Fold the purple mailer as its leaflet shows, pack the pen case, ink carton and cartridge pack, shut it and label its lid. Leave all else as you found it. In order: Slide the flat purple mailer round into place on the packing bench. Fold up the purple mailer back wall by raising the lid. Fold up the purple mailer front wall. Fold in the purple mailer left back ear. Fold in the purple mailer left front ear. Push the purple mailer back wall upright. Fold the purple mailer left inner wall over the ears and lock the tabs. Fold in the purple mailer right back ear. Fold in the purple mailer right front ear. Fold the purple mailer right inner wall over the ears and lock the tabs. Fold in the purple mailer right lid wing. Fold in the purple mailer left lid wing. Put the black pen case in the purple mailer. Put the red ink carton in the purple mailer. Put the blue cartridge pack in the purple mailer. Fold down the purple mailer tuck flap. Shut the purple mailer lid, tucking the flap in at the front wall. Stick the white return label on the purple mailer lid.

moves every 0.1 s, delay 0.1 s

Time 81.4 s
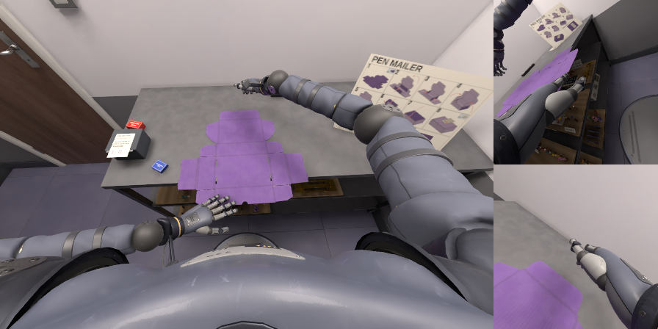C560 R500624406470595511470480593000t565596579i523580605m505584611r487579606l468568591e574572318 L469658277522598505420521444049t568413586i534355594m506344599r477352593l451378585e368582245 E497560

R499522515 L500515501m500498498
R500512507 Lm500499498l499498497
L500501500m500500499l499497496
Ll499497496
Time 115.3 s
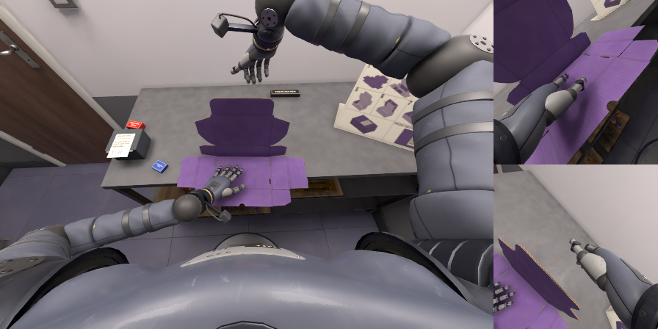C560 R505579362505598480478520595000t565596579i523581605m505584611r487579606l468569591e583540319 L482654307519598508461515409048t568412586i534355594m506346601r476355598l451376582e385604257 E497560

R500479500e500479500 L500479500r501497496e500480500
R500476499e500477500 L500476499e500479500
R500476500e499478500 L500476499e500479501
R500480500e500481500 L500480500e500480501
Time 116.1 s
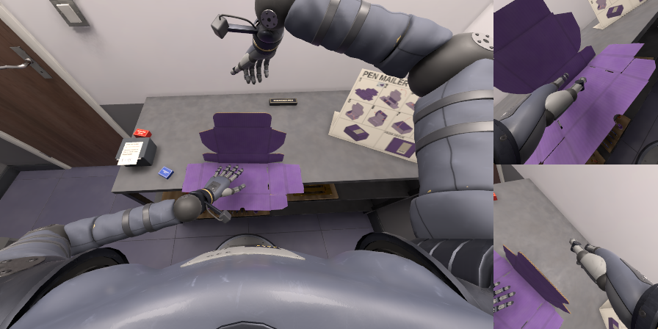C560 R505580363505598480478520595000t565596579i523581605m505584611r487579606l468569591e583539319 L482655307519598508461515409048t568412586i534355594m506346601r477354597l451376582e385604257 E497560

hold
hold
Lt501501501i500501500r500497496
Lt506516511i497507508m500501501r500498497
Lt498549530i493518518m499515513r503506507l503502504
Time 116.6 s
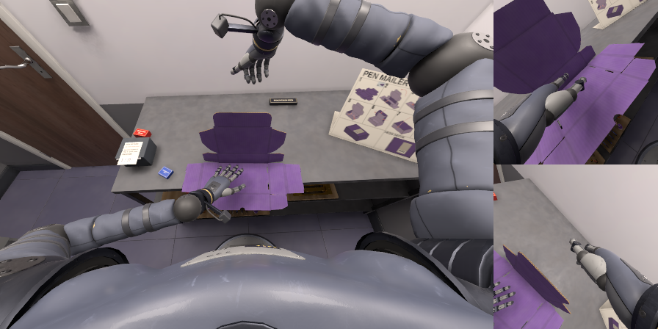C560 R505580363505598480478520595000t565596579i523581605m505584611r487579606l468569591e583539319 L482655307519598508461515409047t569413587i534355595m506346601r477354596l451376582e385604257 E497560

Lt469578536i490525520m498530520r507521518l508507510
Lt449578525i491524516m498541519r508528520l514513515
Lt451553507i495518509m499529510r507527515l515513514
Lt475526498i498510505r504518508l511509508
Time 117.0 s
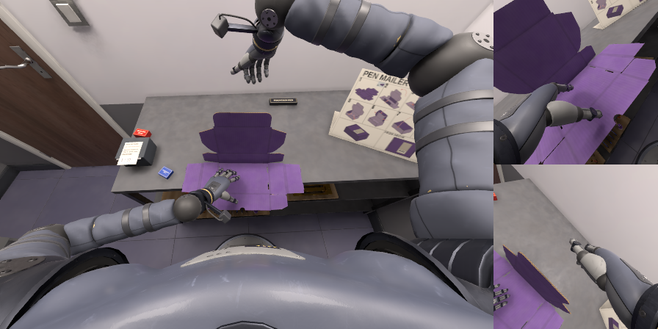C560 R505580363505598480478520595000t565596579i523581605m505584611r487579606l468569591e583539319 L482655307519598508461515409091t545486626i523384620m504376622r484374614l459383592e385604257 E497560

Lt491511497m500506500r502511504l506504503
Lt495504499l504504503
Lm500502500r500502500
Rt501499501i500500501 Lt497500500
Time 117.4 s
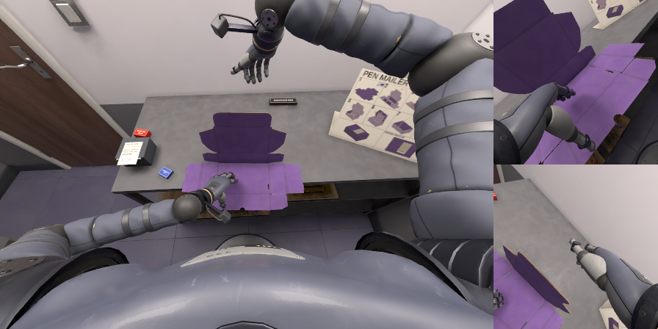C560 R505580363505598480478520595000t565596579i523581605m505584611r487579606l468569591e583539319 L482655307519598508461515409096t518512623i521395625m504393625r488393622l471395602e385604257 E497560

Rt510484511i499504509m500502502r500501501
Rt509453530i499513518m500505506r500506507l501504505
Rt485425541i498521516m499516512r501516513l502514513
Rt443411531i499516509m499516511r501521513l503528512
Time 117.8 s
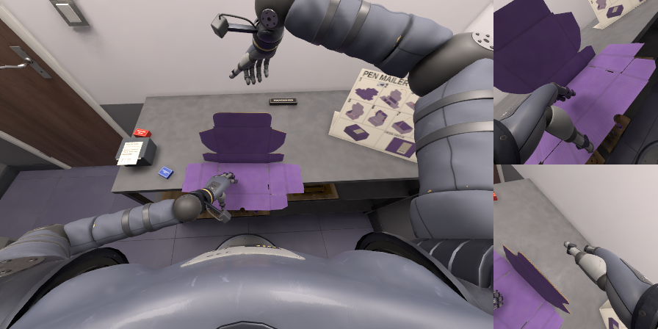C560 R505580363505598480478520595000t574578592i522588616m505587614r486581609l468570592e583539319 L482655307519598508461515409096t515513623i521396625m504393625r488393621l472395602e385604257 E497560

Rt449438515r501517507l503529504
Rt466468501i500502500m500506502l502518499
Rt491488497i500501500m500504501r500505501l501505499
Rt493495498i500502499l501501500
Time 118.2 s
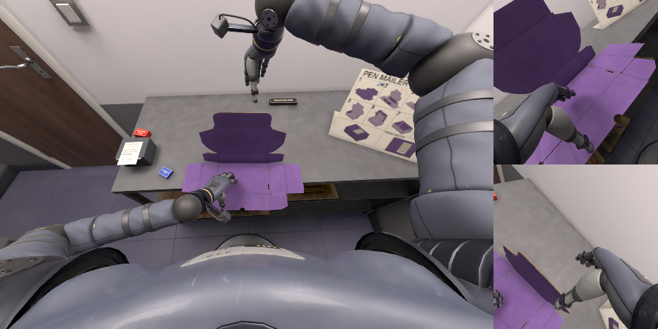C560 R505580363505598480478520595096t523492625i521604625m504603625r488603621l471603603e583539319 L482655307519598508461515409096t515513623i521396625m504393625r488393621l472395602e385604257 E497560

Rr500502500l501501499
R501500492500498500500 L501501498502500500500
R502502473499492501500 L502503492505500499500
R503503456499486502500t499500500 L503505485507500498500
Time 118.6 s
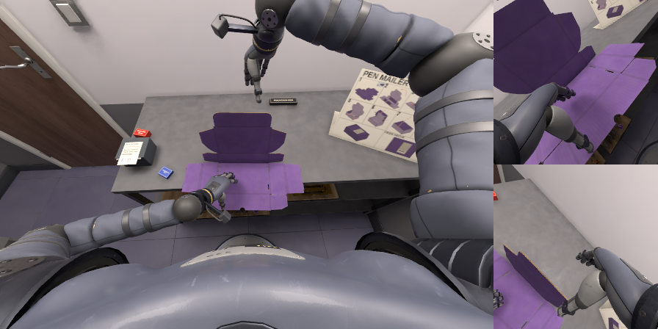C560 R505580361505598481477520595096t516488623i522606624m504606625r487606622l473602604e584539318 L482655307519598509461516409096t515513623i521396625m504393625r488393621l472395602e385604257 E497560

R503503449499484502500 L503506483508500498500
R503503449498485502500 L503506483509500498500
R502503451498488502500e516503492 L503506484509500497500
R500503451498492501500e512500494 L503507485509500497500
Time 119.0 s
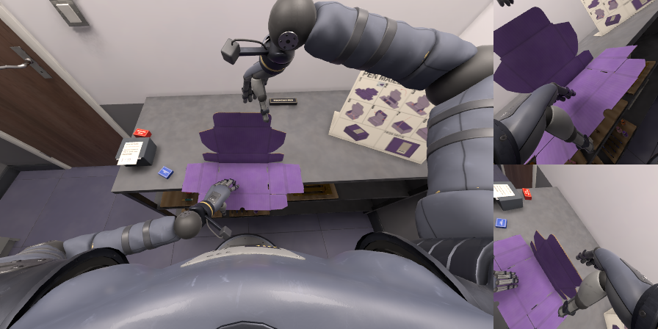C560 R506581341506598481456520588096t515488623i522606624m504606625r487607621l473601604e593542315 L483657301522595521461528412096t515513623i521396625m504393625r488393621l472395602e385607247 E497560

R499502450499496501500e506496496 L503507485508500498500
R500504452499499500500 L503506484508500498500
R500511460498500499500 L503506484509500498500
R499521472496500498500 L503507485509501498500
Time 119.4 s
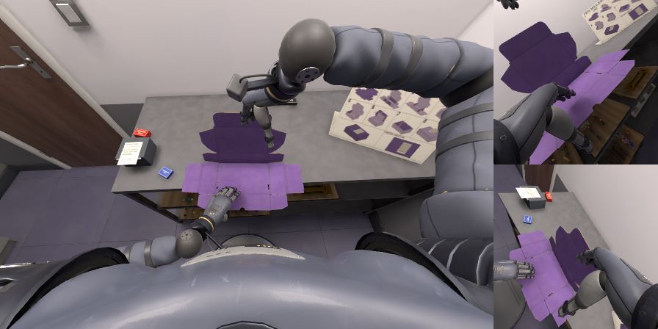C560 R506583320506598480449520584096t515488623i522606624m504606625r487607621l473601604e596541313 L485660294526591532463540416096t515513623i521396625m504393625r488393621l472395602e386608237 E497560

R498532485493500496500 L503507485509501498500
R498540495491500495500 L503506485509500497500e504502486
R498544500491500494500 L503506485508500497500
R498546502491500494500 L503507485508500498500
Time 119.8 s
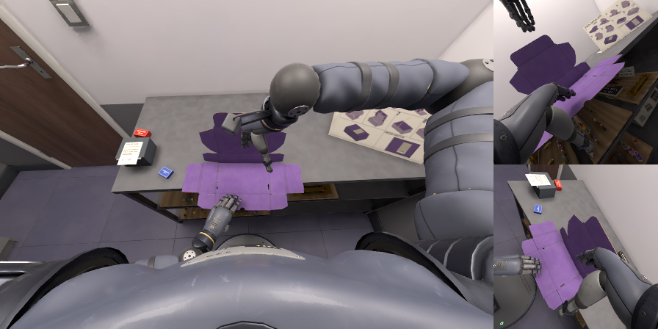C560 R506595311511595471451530582096t515488623i522606624m504606625r487607621l473601604e593547315 L486662288529585544464553423096t515513623i521396625m504393625r488393621l472395602e388610229 E497560

R498547503491500495500 L503507484509500498500
R498547504492500495500e491523502 L503507485509500498500
R498547505492500495500e489521502 L503507485508501498500
R498547507493500495500e488520502 L503507486508501498500
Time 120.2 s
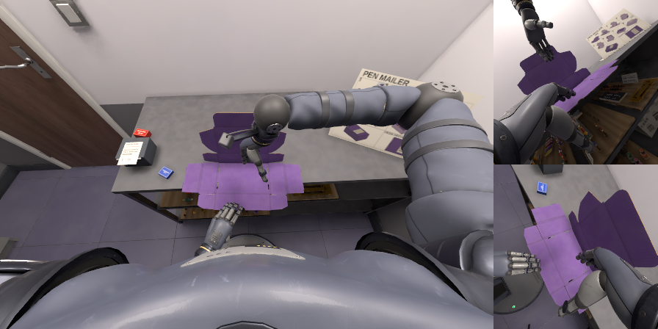C560 R505616312519589458454545576096t515488623i522606624m504606625r487607621l473601604e589558316 L487665282532577555466563430096t515513623i521396625m504393625r488393621l472395602e391611225 E497560

R498547509493500496500 L502508487509500497500
R498547510494500496500 L503510489508500497500
R498547511494500497500 L503513491505500499500
R499543510495500497500 L502517495503500500500
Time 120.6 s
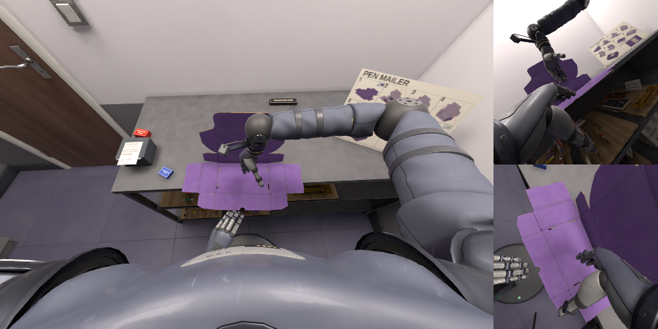C560 R504636315525582449458557570096t515488623i522606624m504606625r487607621l473601604e583568317 L489668276535569564468573439096t515513623i521396625m504393625r488393621l472395602e394613224 E497560

R499531506 L500522499
R500521503 L500525503
R500516501500500500500 L500525503
R500512500 L500521503
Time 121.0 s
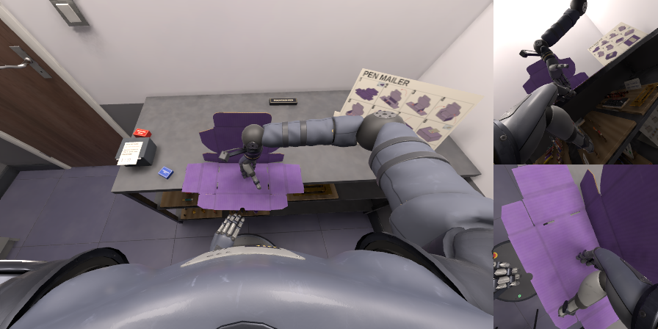C560 R504651318528579445459562567096t515488623i522606624m504606625r487607621l473601604e578576316 L489677275535567566468575441096t515513623i521396625m504393625r488393621l472395602e399617225 E497560

R501509498 L500511502
Rm501506499r500502500
Ri500503499m501507499r500503499
Rm501509499r500504499
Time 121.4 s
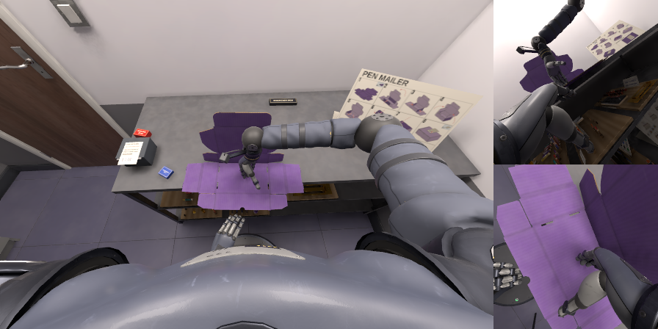C560 R503652320527580447458559569096t515488623i521603625m503601626r487604622l473602604e578577316 L489683276535567566468575442096t515513623i521396625m504393625r488393621l472395602e402619227 E497560

R503507497i500504499m501510499r501505499
Ri500505498m501511499r501505499
Rm501511499r501505499
Rm501512498r500506499
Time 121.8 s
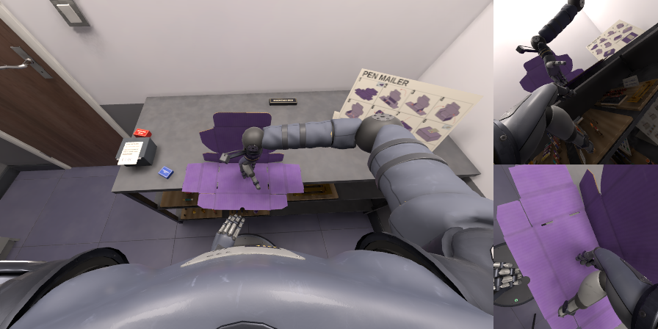C560 R504652319527581447458559569096t515488623i521604625m504602625r488605622l473602604e578577316 L489683276535567566468574441096t515513623i521396625m504393625r488393621l472395602e402619227 E497560

Rm501513498
Ri500502499m501514498r500507498
Rm501515498
Rm501515498r500507498 L500501507
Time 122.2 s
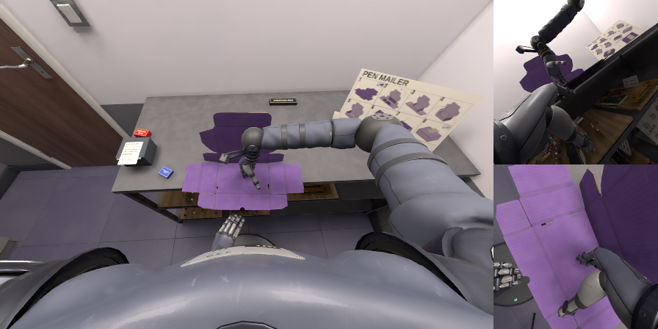C560 R504652319527581447459559569096t515488623i521603625m504602625r488605622l473602604e578576316 L489683276535567566468574441096t515513623i521396625m504393625r488393621l472395602e402619227 E497560

Rm500516498 L500501519
Rm500517497r500508498 L500498527
Rm500518497 L500492524
Rr500508497 L500484515497500501500
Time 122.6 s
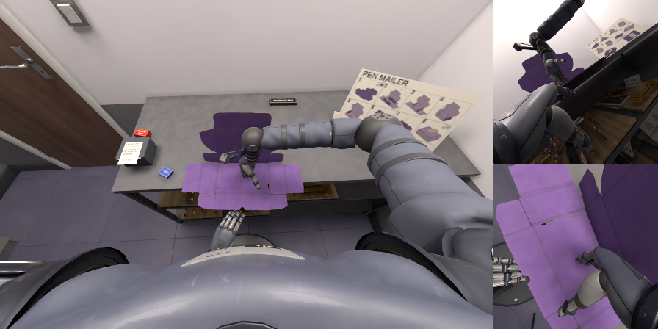C560 R504652319527581447459559569096t515488623i521602625m504603625r488605622l473602603e578576316 L489683283535567566468574441096t515513623i521396625m504393625r488393621l472395602e402619230 E497560

Rm501519497 L498474506492500504500
Rm501519496 L497467503488500507500
Rm501520496 L496464506485500508500
L495465510484499508500m500497499
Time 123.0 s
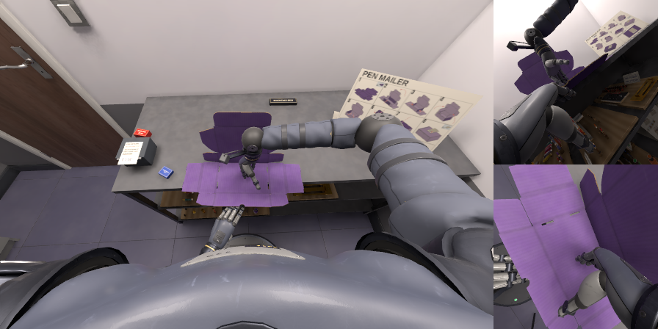C560 R504652319527581447459559569096t515488623i521602625m504603625r488607621l473602603e578576316 L488673286531575558464566434096t515513623i521396625m504396626r488395622l472395602e395615228 E497560

Rm501521496 L494469515484499508500r499497499
L494472518485500508500m500497499
Rm501521495 L493475522485501509500r499496499e490495534
R503509497497500500500r499502499 L492479525484501509500m500501500l498495497e494497543
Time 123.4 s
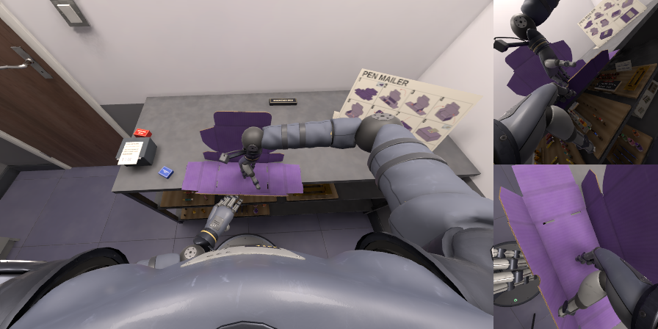C560 R503652320527581448459559570096t515488623i521602625m504605625r488610620l473603603e578576317 L485661290521590538458543420096t515512623i521396625m504393625r488395622l473399604e389611229 E497560

R504511495500500502500 L492485528484500509500r499495499e499498545
R505512493503500503500m501520496r500498501 L494491524486500508500l498496497
R505512492504500504500r500496502 L496496515492500505500
R505513492504500504500r501496502e511505494 Lr497492498l499498499
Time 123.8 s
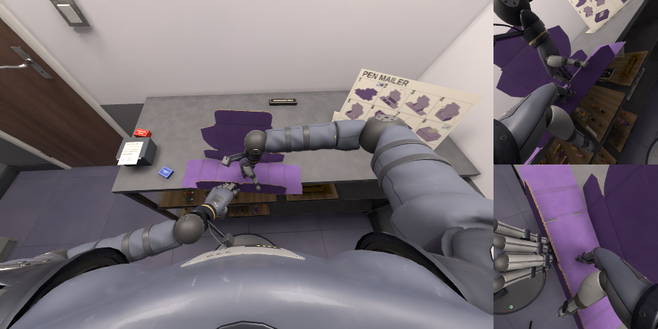C560 R504652319523585453456552573096t515488623i521602625m503608625r487612620l472603603e581577315 L483654298510598516453519414096t515512623i521396625m504394625r489397623l472396603e388610246 E497560

R505513492504500504500m502517496r500497501 Lr497491497l500499499
R504513494502499503500 L499504501502499500500r497490497
Rm503514497r500499500 L501506493507499497500
R502510497496500499500m503512497 L503509485511499494500r498491497l500501501
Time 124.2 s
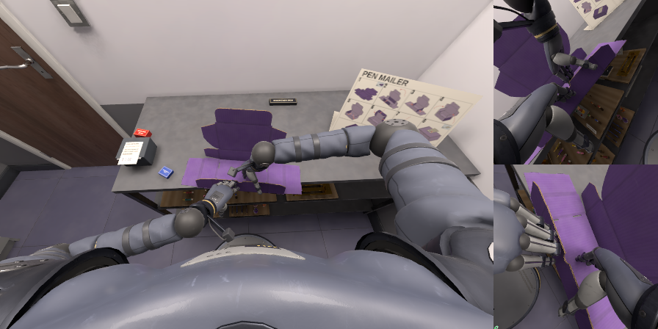C560 R505654318516592465453539579096t515488623i521602625m503611624r487607622l472603603e587578313 L482653299508598515453518414096t515512623i521396625m504394625r487395622l472396602e388610248 E497560

Rm503511498 L504513483512500494500r499492497l500502501
L505515485511500494500r500494498l500501501
Rm503509499 L505516488511500494500l500499500
Rm504508499 L505514490509500495500r501502501
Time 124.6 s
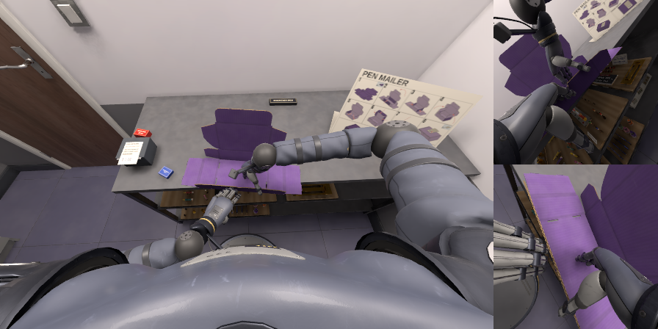C560 R505654317516593466453538580096t515487623i521602625m503611624r487607622l472603603e587578312 L485657292517593532456536418096t515512623i521396625m504394625r486387620l472397603e388610234 E497560

Rm504507499 L503508494r502506502
hold
Rm504506500 Lr501504501
Rt499502501m503505500 L499501502
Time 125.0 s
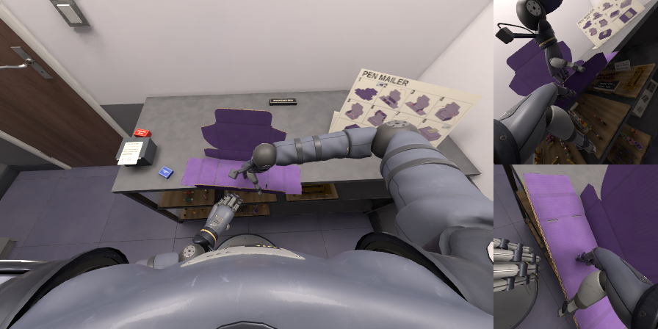C560 R505654317516593466453538580096t516487623i521602625m504611624r487607622l472603603e587578312 L486661289521589539457545421096t515512623i521396625m504394625r487391621l472397603e390611227 E497560

Rm503504501
Rt498503501m503504501
Rt498505501m504503501 L499501502
Rm504502501 L499501503
Rt498505501m503501501
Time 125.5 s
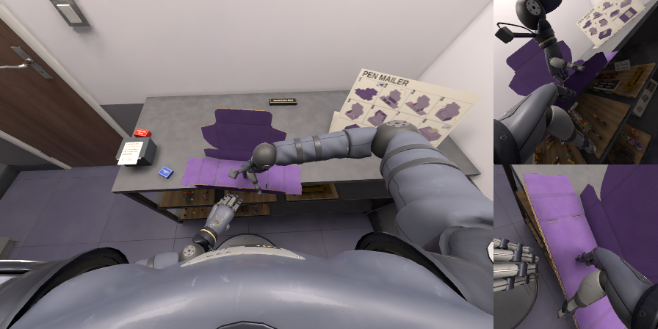C560 R505654317516593466453537580096t516486622i521602625m504610625r487607622l472603603e587578312 L486661289521590539457545421096t515512623i521396625m504394625r488393621l472397603e390611227 E497560

hold
Rm503500501
hold
Rt499504501m503499501 L500501501
hold
Rm503498501
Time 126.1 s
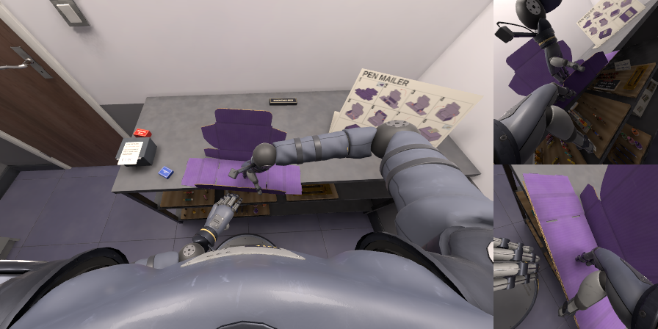C560 R505654318516593466453537580096t515488623i521602625m504609625r487607622l472603603e587578312 L486661289521590539457545421096t515512623i521396625m504394625r488393621l472397603e390611227 E497560

hold
Rm503497502
Rt499504500
Rm503496503
hold
Rt499503501m503495502
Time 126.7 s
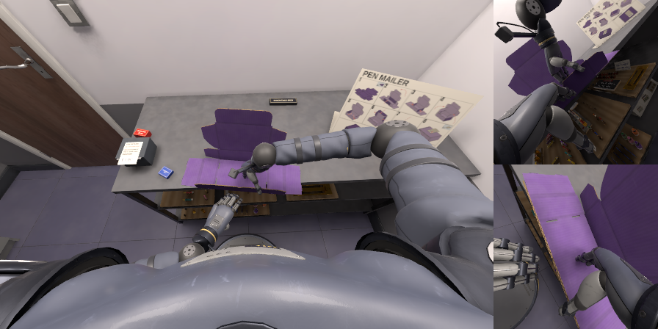C560 R505654318516593466453538580096t515490623i521602625m504609624r487607622l472603603e587578312 L486661289521590539457544421096t515512623i521396625m504394625r488393621l472397603e390611227 E497560

R502509495m503495502
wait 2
Rm502495503
hold
Rt499503501m502494503
Rt499503500m502494502
hold
Rm502494502
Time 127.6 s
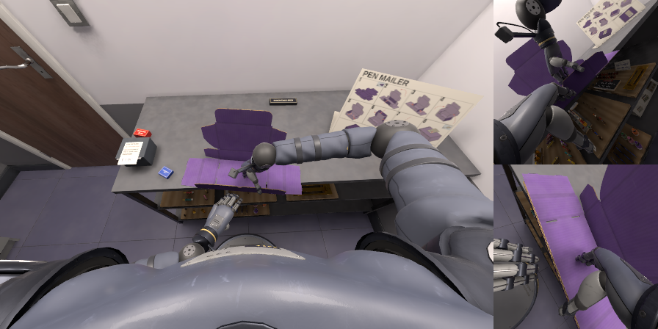C560 R504654318516593466453537580096t515490623i521602625m504607625r487607622l472603603e587578312 L486661289521590539457544421096t515512623i521396625m504394625r488393621l472397603e390611227 E497560

Rt500502500m502494502
hold
hold
hold
Rm502494503
hold
Rm502493503
hold
hold
Rt499501501m501493502
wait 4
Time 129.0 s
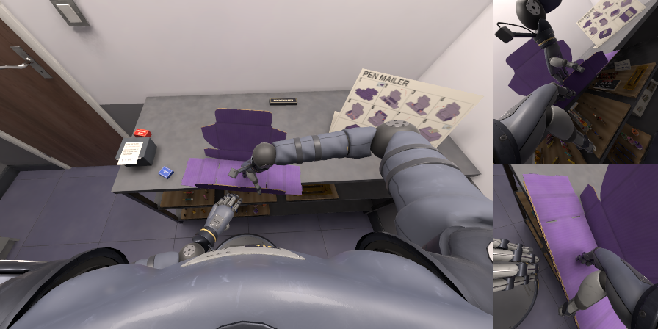C560 R504654318516593466452538580096t515489623i521603625m504606625r487607622l472603603e587578312 L486661289521590539457544421096t515512623i521396625m504394625r488393621l472397603e390611227 E497560

hold
hold
hold
Rm501496502
hold
hold
Rm501497502
hold
hold
hold
Rm501497502
Rm501498502
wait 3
Rm500498502
hold
Rt499502500
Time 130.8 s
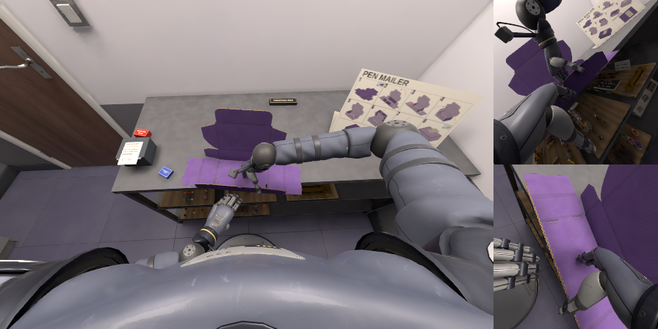C560 R504654318516592465452538579096t515491623i521603625m504606626r487607622l472603603e587578312 L486661289521590539457545421096t515512623i521396625m504394625r488393621l472397603e390611227 E497560

hold
Rm501499501
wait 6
Rm501500502
hold
hold
hold
Rm501501501
hold
hold
L495480501t500496501i500505500m500506500r500505500l500504502
L489461504499501501500t500491501m500510500r500509500e481484511
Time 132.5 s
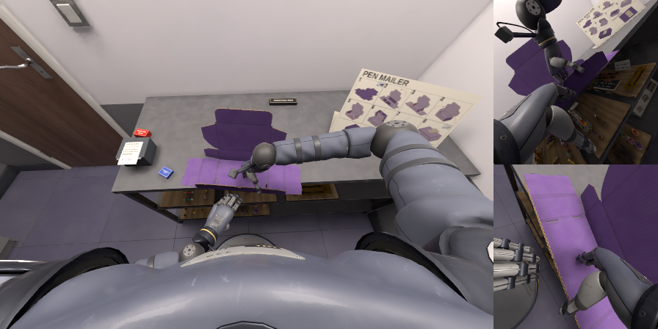C560 R504654318516593465452538579096t516491623i521604625m504606625r487607622l472603603e587578312 L486660289521590539457544421096t515512623i521396625m504394625r488393622l472397603e390611227 E497560

Rm501501501 L479464516494504503500i500503500m500506500r500505500l500505502e471475528
L469476528489507505500t500494500i500502498m500506500r500505500l500504502e466466541
Rm501501502 L464481534487508506500t499494500i500503498m500506500r500505500l499502501e466457544
L463482535487508506500t499494500i500505498r500505500l499503501
